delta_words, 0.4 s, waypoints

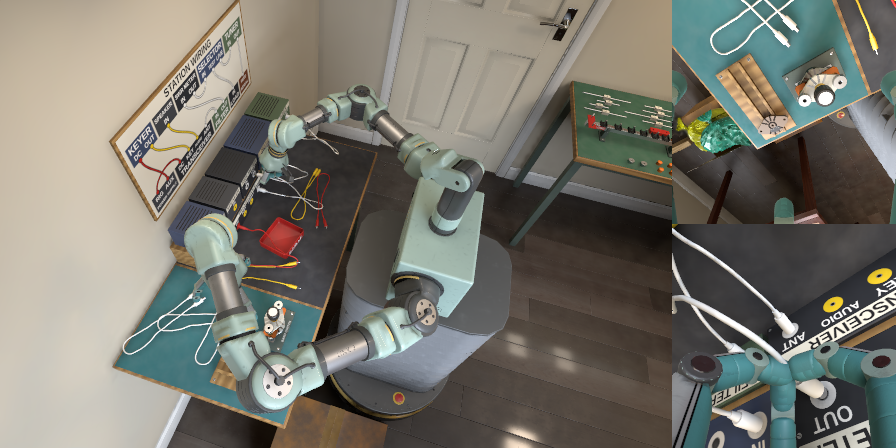R -179 1071 909, -28 96 9, -95 -26 -16, 0, tips 0 -1 131, 9 7 132, -7 3 131. L -198 880 394, 0 100 0, 29 0 96, 142, tips 0 82 147, 71 -41 147, -71 -41 147. Base. Camera 1190, 4 83 56, 100 -5 0

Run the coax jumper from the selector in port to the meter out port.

R left 7 down 2 tipleft 1t500510492i484489487m514493488 L right 0 B500500500
